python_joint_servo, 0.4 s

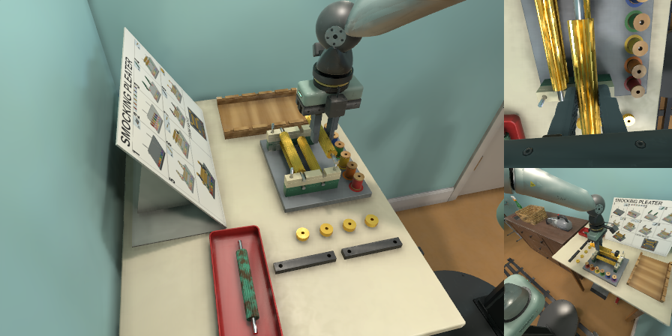R joints 15 26 -16 98 8 57 56, 502 -240 145, 0 0 -100, -100 0 0, 21. Torso joints 458. Camera 761 275 612, -15 -69 -71, -98 22 -1
arm.servo_j([0.268, 0.462, -0.277, 1.704, 0.145, 0.996, 0.978])
arm.gripper.move(0.021)
torso.move(0.458)

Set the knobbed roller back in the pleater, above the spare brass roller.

arm.servo_j([0.296, 0.487, -0.279, 1.684, 0.150, 0.991, 0.948])
arm.gripper.move(0.000)
